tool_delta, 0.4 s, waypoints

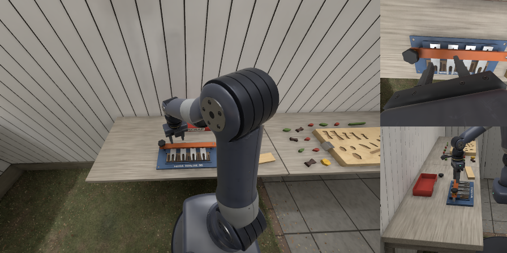R -69 553 399, 1 100 0, 93 -1 37, 50. Base. Camera 673, 0 75 66, 100 0 0

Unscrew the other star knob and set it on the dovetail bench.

R529420499501500491503
